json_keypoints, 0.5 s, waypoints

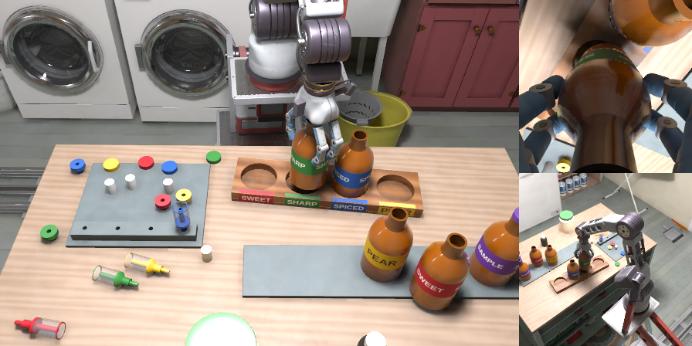R 736 33 157, 1 -1 -100, 90 44 0, 68, tips 19 -43 146, 18 41 146, -18 41 146, -18 -43 146. Base. Camera 1468 -141 862, -68 6 -73, 8 100 1
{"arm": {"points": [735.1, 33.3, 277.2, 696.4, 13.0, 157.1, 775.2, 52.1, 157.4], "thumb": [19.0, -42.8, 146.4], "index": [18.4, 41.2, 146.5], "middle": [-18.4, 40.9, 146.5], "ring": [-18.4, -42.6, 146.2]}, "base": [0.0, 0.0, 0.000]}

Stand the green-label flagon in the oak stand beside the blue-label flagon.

{"arm": {"points": [726.3, 27.0, 265.5, 693.4, 10.9, 145.5, 758.5, 44.1, 145.4], "thumb": [18.5, -20.4, 142.6], "index": [18.4, 4.8, 136.6], "middle": [-18.4, 4.7, 136.6], "ring": [-18.4, -4.2, 136.3]}, "base": [0.1, 0.2, 0.000]}
